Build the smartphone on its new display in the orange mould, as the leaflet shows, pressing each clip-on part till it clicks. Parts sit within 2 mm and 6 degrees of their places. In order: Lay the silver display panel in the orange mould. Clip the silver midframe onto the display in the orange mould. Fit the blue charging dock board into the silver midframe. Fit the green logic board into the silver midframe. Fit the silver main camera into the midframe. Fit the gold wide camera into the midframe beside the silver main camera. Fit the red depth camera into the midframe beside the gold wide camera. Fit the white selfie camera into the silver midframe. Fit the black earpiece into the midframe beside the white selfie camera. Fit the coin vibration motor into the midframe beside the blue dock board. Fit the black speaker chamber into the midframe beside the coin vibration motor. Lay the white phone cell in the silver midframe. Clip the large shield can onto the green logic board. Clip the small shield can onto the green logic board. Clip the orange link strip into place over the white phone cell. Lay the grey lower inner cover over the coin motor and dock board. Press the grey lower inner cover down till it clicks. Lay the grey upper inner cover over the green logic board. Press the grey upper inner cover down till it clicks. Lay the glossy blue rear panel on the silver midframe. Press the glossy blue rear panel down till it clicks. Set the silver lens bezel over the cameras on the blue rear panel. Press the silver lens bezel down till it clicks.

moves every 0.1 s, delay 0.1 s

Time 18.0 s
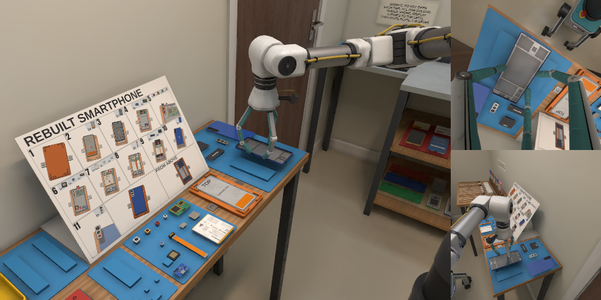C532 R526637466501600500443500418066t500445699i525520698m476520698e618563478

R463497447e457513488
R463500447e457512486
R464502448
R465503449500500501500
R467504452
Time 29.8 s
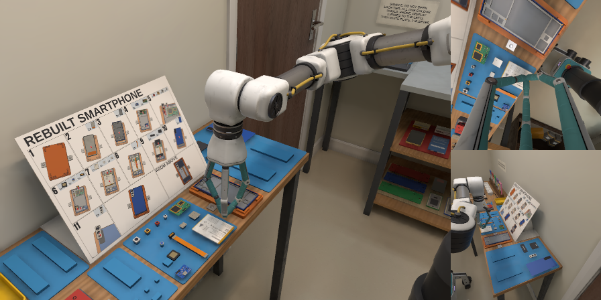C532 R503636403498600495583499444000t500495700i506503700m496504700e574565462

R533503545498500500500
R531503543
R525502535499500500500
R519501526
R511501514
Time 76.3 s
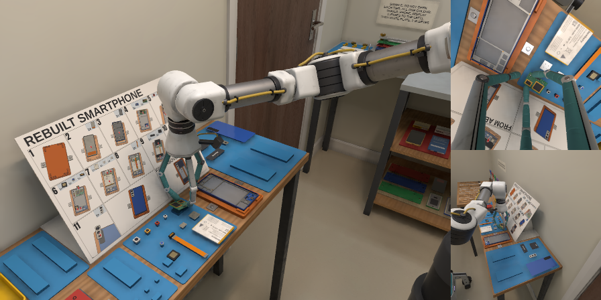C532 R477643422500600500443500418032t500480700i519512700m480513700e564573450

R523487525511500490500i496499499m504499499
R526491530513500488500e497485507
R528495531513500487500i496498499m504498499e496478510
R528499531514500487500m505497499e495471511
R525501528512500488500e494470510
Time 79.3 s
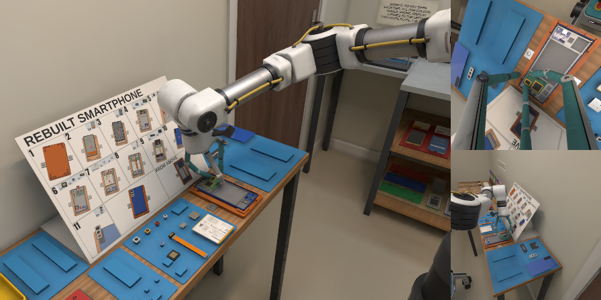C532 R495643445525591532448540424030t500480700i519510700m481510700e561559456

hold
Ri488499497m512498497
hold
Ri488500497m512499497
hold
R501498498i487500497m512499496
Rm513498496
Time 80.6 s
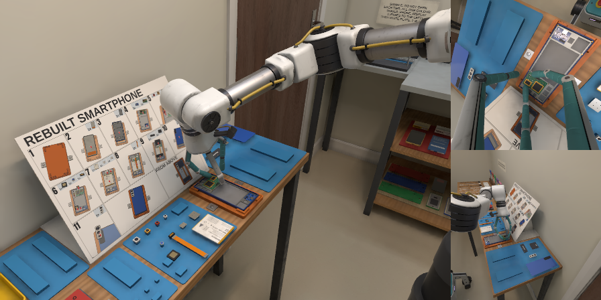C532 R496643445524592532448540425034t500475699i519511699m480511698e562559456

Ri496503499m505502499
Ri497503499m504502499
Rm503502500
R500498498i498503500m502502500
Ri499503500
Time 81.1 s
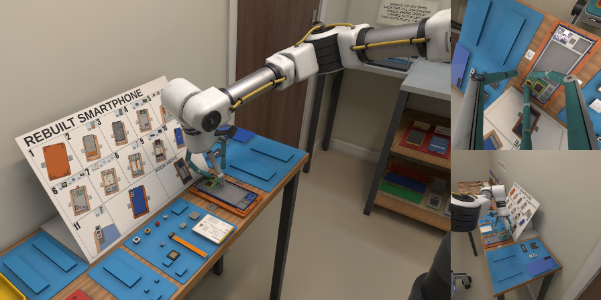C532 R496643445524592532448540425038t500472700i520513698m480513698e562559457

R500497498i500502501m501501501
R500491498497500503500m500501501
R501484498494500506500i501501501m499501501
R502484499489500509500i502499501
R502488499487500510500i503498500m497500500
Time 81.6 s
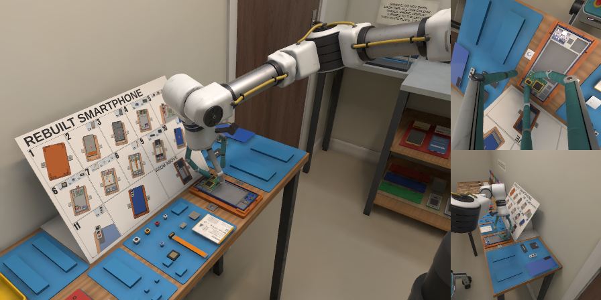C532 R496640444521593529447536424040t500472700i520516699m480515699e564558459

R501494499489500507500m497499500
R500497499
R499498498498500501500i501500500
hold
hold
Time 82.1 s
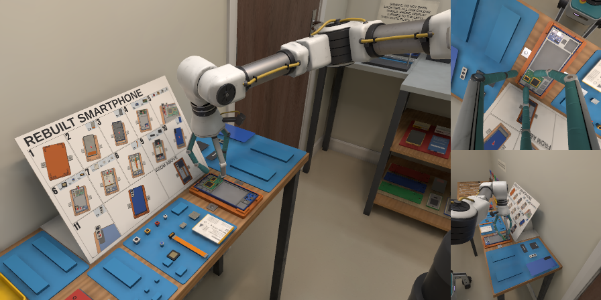C532 R495638444512598516444520420042t500472700i523514699m477514699e572557465

R491497487499500501500t500503500i498499500m502498500
R482495473498500502500t500509500i493496500m507496500e482500488
R472494459497500503500t500501500i499499500m501499500e474500481
R467494453497500503500t500508498i490494497m510494497e470501476
R465494451496500503500t500503500i499499500m502499500e469502473
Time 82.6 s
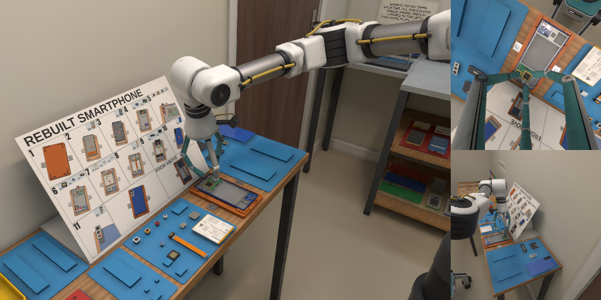C532 R490637436511598514444518419031t500478700i519511699m481511699e567557461

R464495450496500504500t500504500i498499501m503498501e469502471
R465496450496500504500t500503501i499500502m501500502
R465497450496500504500t500502499i497499499m503499499
R465499450496500504500t500513496i484490494m516491494
R465501450496500504500t500501500i499499500m500499500
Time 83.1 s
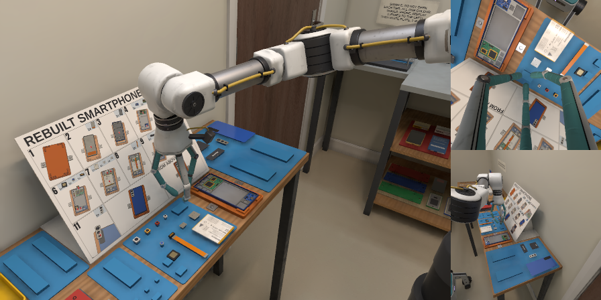C532 R473635414506600508443510419021t500484699i515509699m486508699e552558447

R466502451496500504500t500504500i495497499m505497499
R468502454496500503500t500494502i507504503m492505503
R473502462496500503500t500496501
R480501471m495503502e486497474
R489500483499500502500
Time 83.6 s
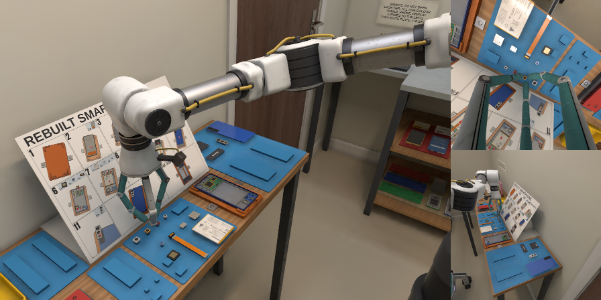C532 R458636392502600501442502418016t500485699i512507699m488507699e541559429

R496499492
hold
hold
hold
R495510502499499500500
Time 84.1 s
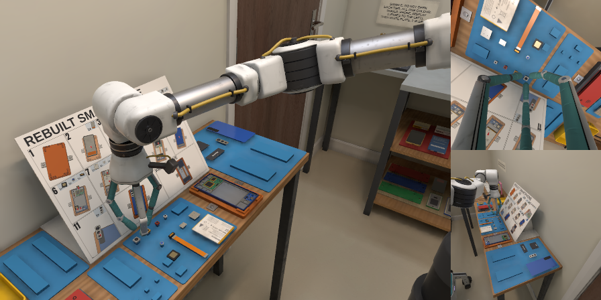C532 R455637388500600501442500418019t500484699i513508699m486508700e539558426

R491519506
R492520505500499500500
R496511503
R500505499
R501504499
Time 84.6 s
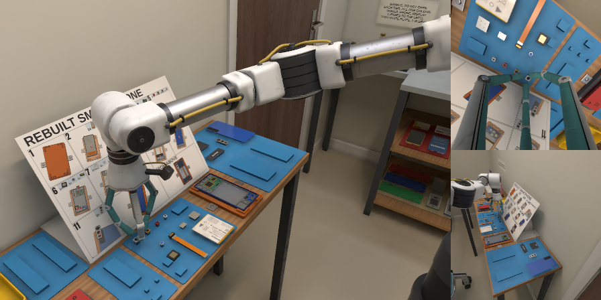C532 R452643390500600500443500417019t500484699i513508699m486508700e539560423

R501504499
R500504499
hold
hold
hold
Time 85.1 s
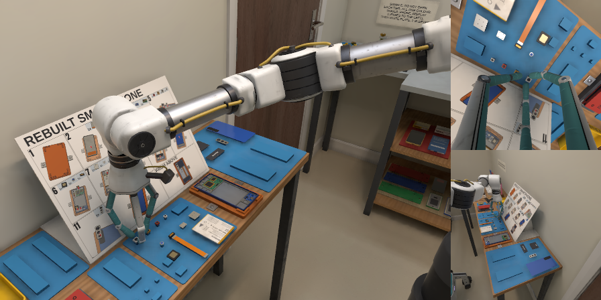C532 R453645390500600500443500418019t500484699i513508699m486508700e539561422

Rt500502501i498499501m503498500
Rt500504501i497498501m505497500
Rt500505500i496498500
Rt500507500i495497500m505497500
Rt500506500i495497500m505497500
Rt500506500i495497500m505497500
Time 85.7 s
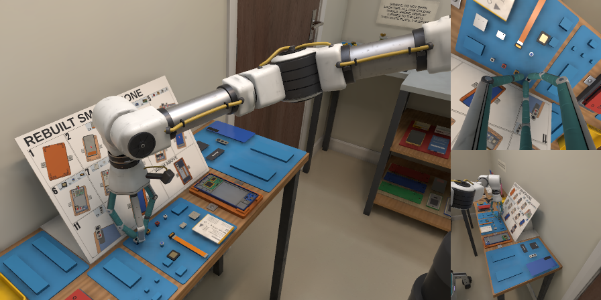C532 R452645390500600500443500418008t500490700i510505700m491505700e539561422

Rt500502499i496499499m504499499
Rt500505497i491496496m509496496
Rt500508496i486494493m514493493
hold
Rt500503499i490497496m510497496
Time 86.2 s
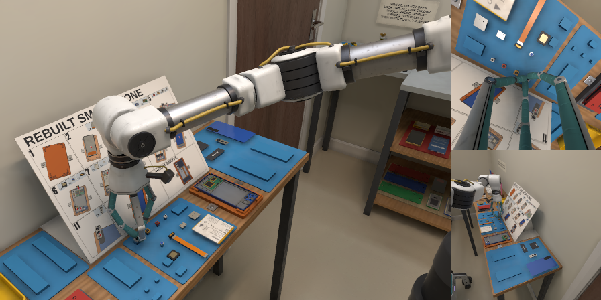C532 R452645390500600500443500418001t500497698i509502700m492502700e539561422

R501497498t500500501i493499498m507499498
R501494499t500500501
R503486502t500501500
R507479508500500501500
R516480521501500502500t500501499
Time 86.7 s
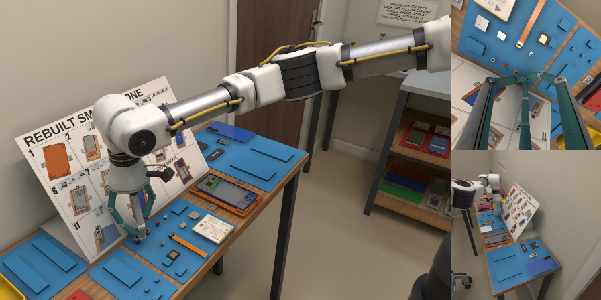C532 R453643390500600500444500417002t500496699i509502700m491503700e539561423

R526485533502500503500e524498546
R532491542503501504500e532500552
R534494545503501504500e535500550
R534496545503501504500
R534498544503501503500
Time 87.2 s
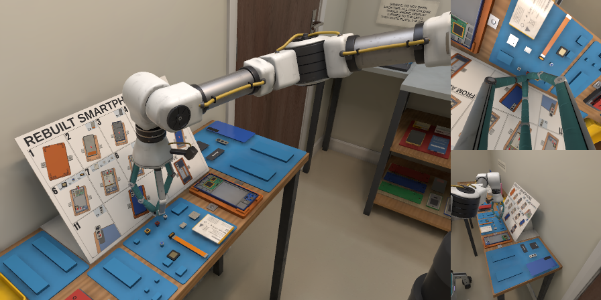C532 R463637405494600503443499418002t500496698i509502700m491503700e550560443

R534500544503501503500
R534502544503501503500
R533504542503500504500
R530504539502500503500
R525504532502500503500
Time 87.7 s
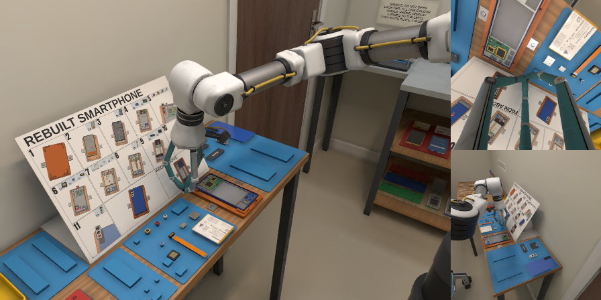C532 R476637424489599507442500419002t500496698i509502700m491503700e569561461

R519502524
R511501514
R505499505501500500500e505496505
R501499500
hold
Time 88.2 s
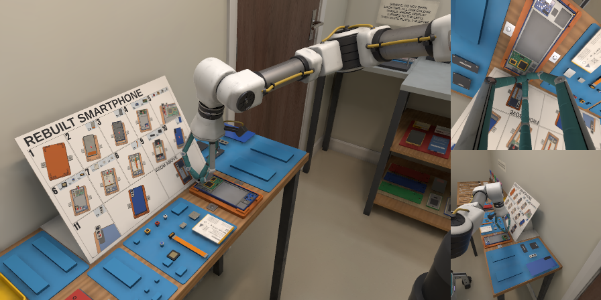C532 R485639437485598509442499419002t500496698i509502700m491503700e579561468

hold
R501505499499501502500
R501510499498502504500
R501511499498502504500
R500507499
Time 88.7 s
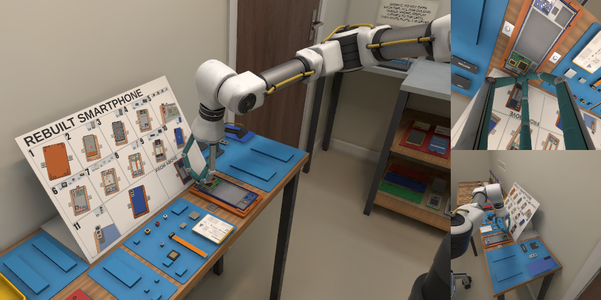C532 R485641437484598509441497419002t500496698i509502700m491503700e580562468

R500505499
R501504499
R502502500
hold
R503499500
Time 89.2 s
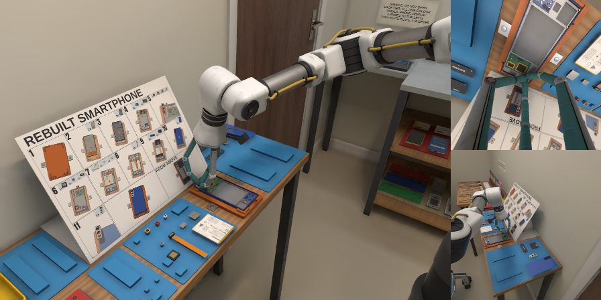C532 R485644437482598508441495420002t500496698i509502700m491503700e582564468

R503499498
R501499498501500498500
R499499497503500496500
R498499497504500494500
R497499497505501493500
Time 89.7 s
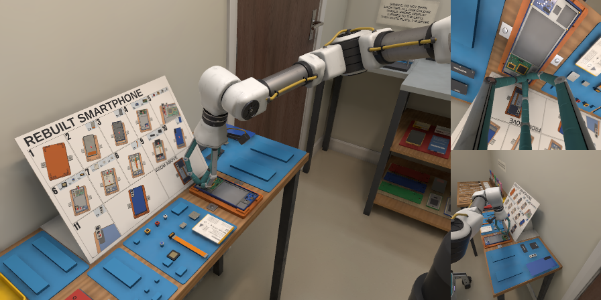C532 R486644437484598509440497420002t500496698i509503700m491503700e581563468

R497499497505501493500
R498499497504501494500
R499499498503500496500
hold
R500499499
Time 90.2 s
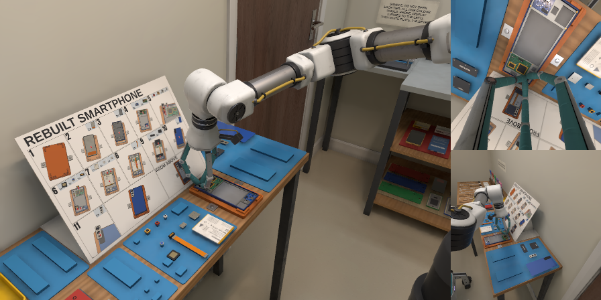C532 R485644437493599515440508420002t500496698i509502700m491503700e573562464

hold
hold
Rt500500499i494500498m506499498
Rt500495501i499502499m501501499
Rt500490501i503505499m496504499
Rt500489501i505506500m494505499
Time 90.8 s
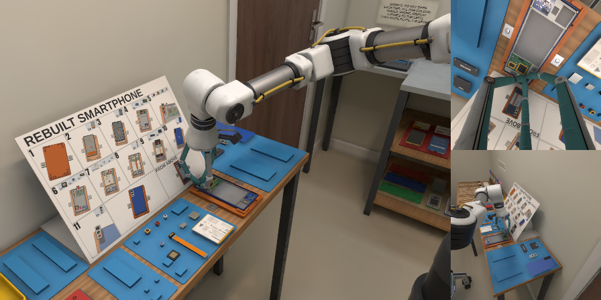C532 R485644437493599516440509420005t500493699i509503699m491503700e573562463

Rm494505500
Rm495504501
R499494498
R497484497498500499500i502501500
R493476495496499498500i501501500
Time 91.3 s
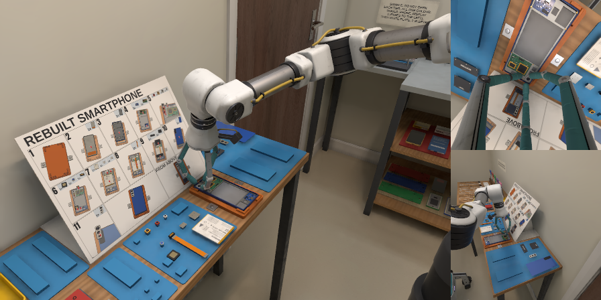C532 R485643437493599516440509420020t500484699i514508699m485509699e573562463

R490473493493499497500m501499500
R490478493494499498500
R493487495496499498500
Ri500499500
hold
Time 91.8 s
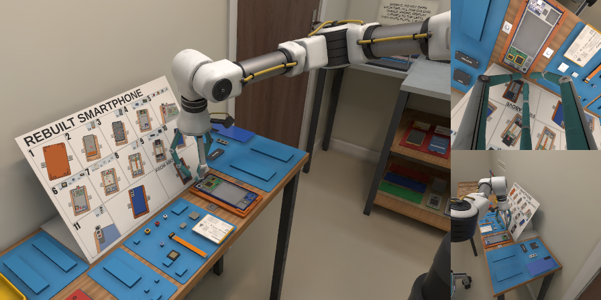C532 R481634434497600508442505419020t500484699i514509699m486508699e569558463

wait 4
R500499500
hold
hold
hold
R493498485499500500500t500501500i499500500m501499500
R485497471t500503499i495498498m505497498
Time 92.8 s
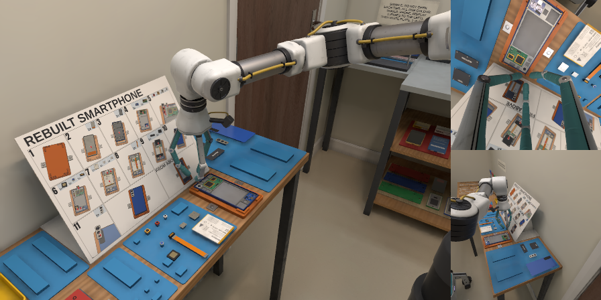C532 R481634435497600508442505419020t500484699i514508699m486508699e569558463

R477497456498500499500t500501500i499500500m501499500e471500476
R473497450498500499500t500502499i497498499m504498499e467499471
R471499447497500499500t500499501i501501501m498501501e466500467
R471501447497500499500t500502499i497498499m504498499
R472504449497500499500t500506498i492495497m508495497
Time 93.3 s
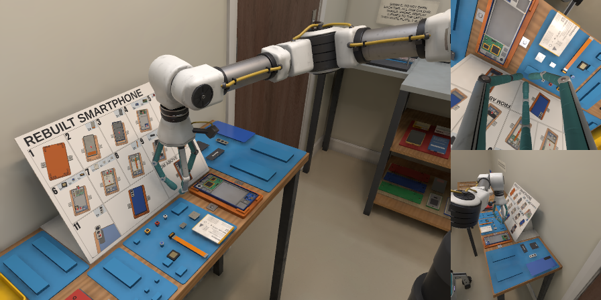C532 R472634417498600505442503419014t500486699i511507698m489506699e557558452

R474506452497499500500t500499501i502501501m498501501
R479506460497499500500t500497502
R484505469
R491502482499500500500
hold
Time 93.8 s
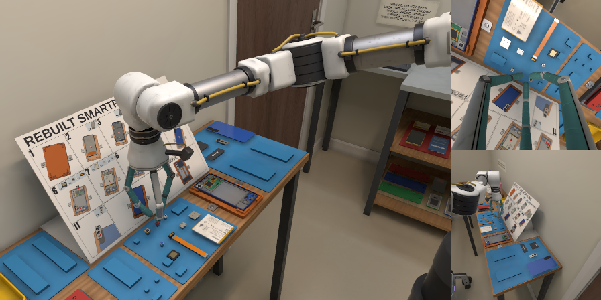C532 R461636397500600500442500418016t500486700i513507699m488507700e545560436

R500499498
hold
hold
R495510501
R491519504500499500500
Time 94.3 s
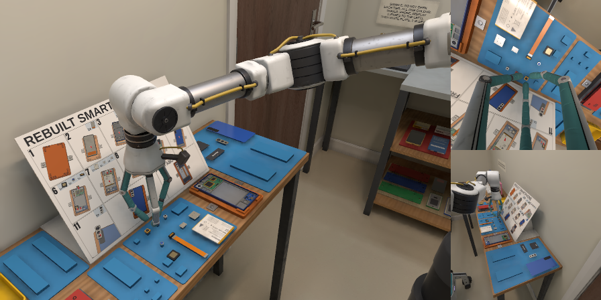C532 R460637396500600500442500418017t500485700i513508699m487507700e544560434

R491519503
R495512502
R499505499
R501504499
R501503499
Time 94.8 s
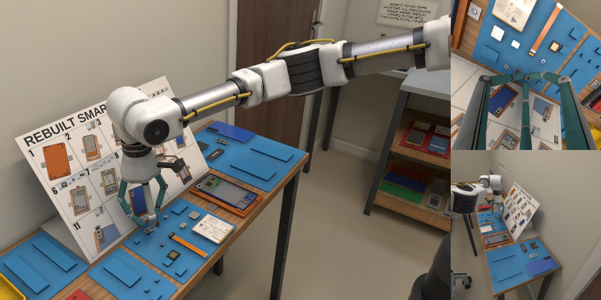C532 R457643397500600499443500418017t500485700i513508699m487507700e543562431

R500503499
R500502499
hold
hold
hold
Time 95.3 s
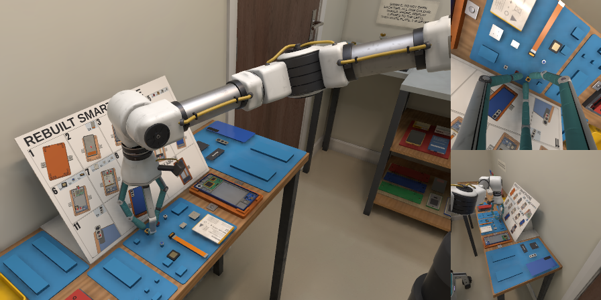C532 R457645397500600500443499418017t500485700i513508699m487507700e543563430

Rt500503500i498499500m503499500
Rt500505500i496498500m505497500
Rt500505500
Rt500505500i496498500m505497500
Rt500505500i496498500m505497500
Rt500505500i496497500m505497500
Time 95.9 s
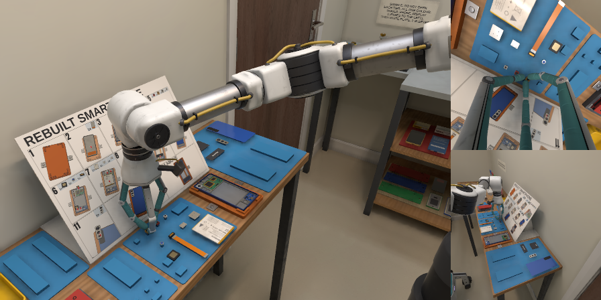C532 R457645397500600500443499418006t500491700i509505699m492504700e543563430

Rt500501499i498499499m503499499
Rt500504498i493497497m508496496
Rt500508496i488494494m513494493
Rt500510496i485493494m515492493
Rt500502499i494498498m507498497
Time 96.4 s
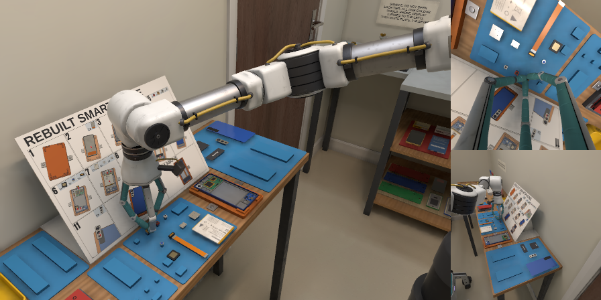C532 R457645397500600500443499418001t500496699i509503699m493502700e543563430

R501497499t500501500m507498498
R501493499
R504485502
R508478507501500501500e506490517
R519479520502501503500e517492533
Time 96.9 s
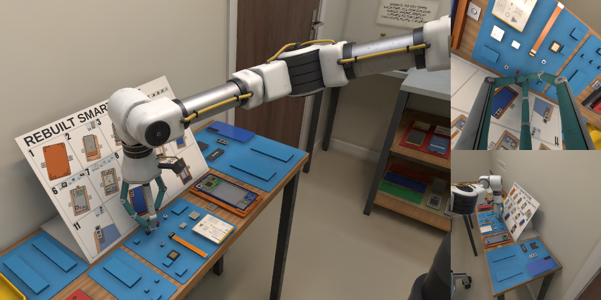C532 R458643397500600500443500418001t500496699i509503699m493503700e543562432

R529485533502501504500e530496545
R537492542502501504500
R539495544502501504500
R539498543502501504500
R539500542502501504500
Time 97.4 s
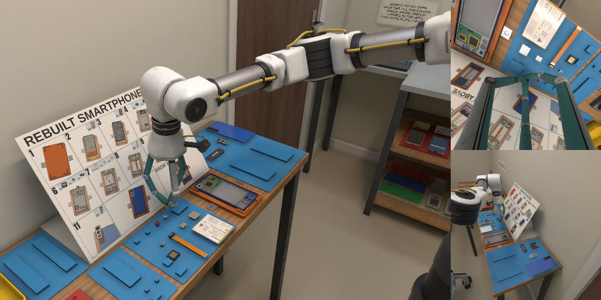C532 R469637412494600503442499419001t500496699i509503699m493503700e557561451

R537502541502501504500
R535504539502501504500
R530505532502500504500e539499525
R523503524502500503500
R513501513
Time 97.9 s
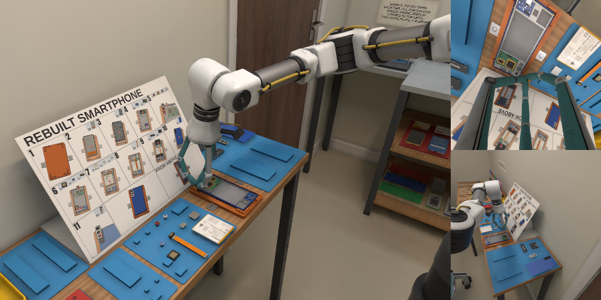C532 R484638430487599505441497419001t500496699i509503699m493503700e577562466

R505500505
hold
hold
hold
R500504498501500502500
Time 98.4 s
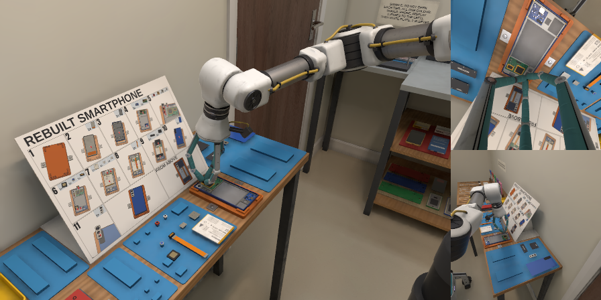C532 R488639435485599507441497419001t500496699i509503699m493503700e581561469

R500509498501501503500
R501511498
R501508499
R500505499
R500503499
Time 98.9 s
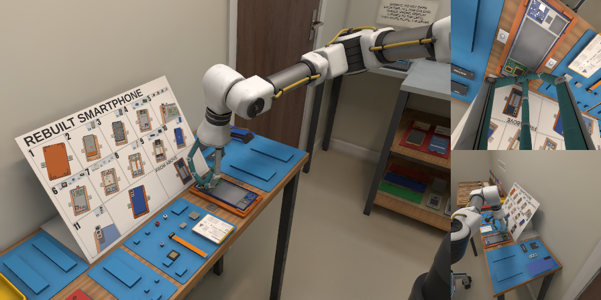C532 R488642435483598507441496420001t500496699i509503699m493503700e583563468

R501502499
R503500500
hold
R503499499
R501499498501500498500
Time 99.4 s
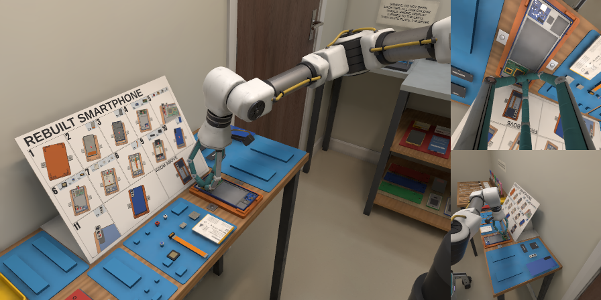C532 R488644435483598507441496420001t500496699i509503699m493503700e583564469

R500499497502500496500
R498499497503500494500
R498499497503500493500
R498499498503500493500
R498499498504500494500
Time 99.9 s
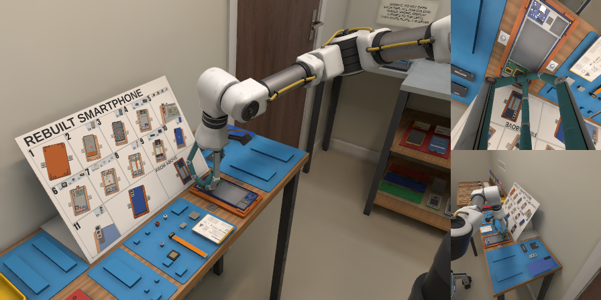C532 R488644435489599510441502420001t500496699i508503699m492503700e579563467

R498499497504500494500
R498499497503500494500
R498498498502500496500
hold
hold
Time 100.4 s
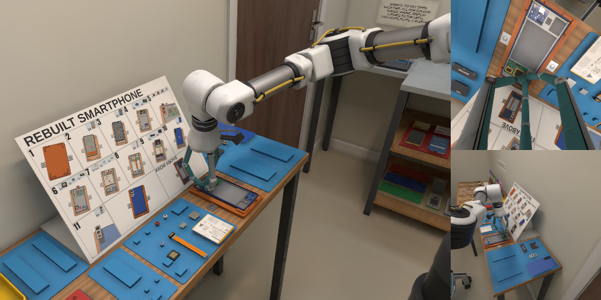C532 R488644434498599515441511420001t500496699i508503699m493503700e572562463

hold
hold
Rt500501499i496499498m506498497
Rt500496500i500502499m501501498
Rt500490501i504504500m495504499
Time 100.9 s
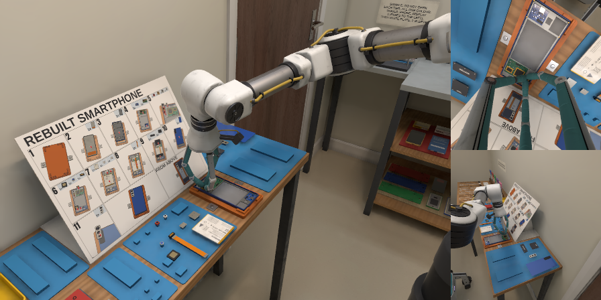C532 R488644435498599515441511420002t500495698i509503699m493503700e572562463

Rt500489501i505505501m494505500
Rm494504501
Rt500498500
R500495498i502502500
R499488497499500499500i503502500
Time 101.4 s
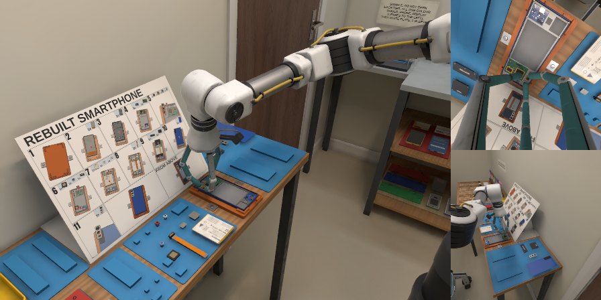C532 R488644435498599515441511420018t500484699i512507699m486508699e572562463

R495483496497500499500
R490483494494499499500i500500501
R490487493493499500500i499499500
R493492495
hold
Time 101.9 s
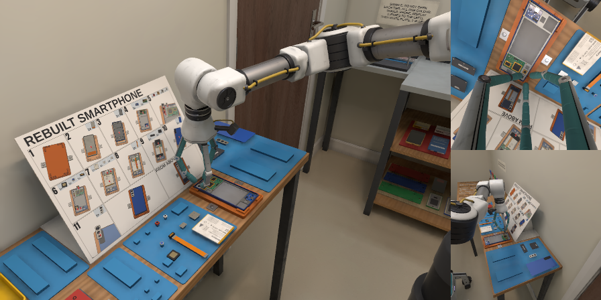C532 R485638432499600508442506419019t500484699i514508700m486508699e570560462

hold
hold
R491496485499500500500t500502500i498499500m502499500
R482494471498500499500t500503499i496498499m505497499
R472493457497500499500t500502500i499499500m502499500e466498474
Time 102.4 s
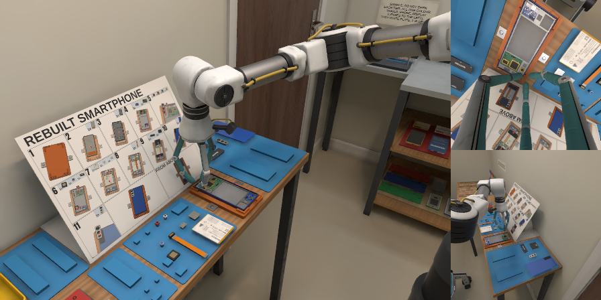C532 R483637430499600507442505419016t500485699i513507699m487507699e569560462

R467495451497500499500t500503499i497498499m503498499e464498469
R466497449497500500500t500506498i492496497m507496497e464499466
R468500451497500500500t500499501i501500501m499501501
R473501458497500500500i503502502
R480502467m495503502
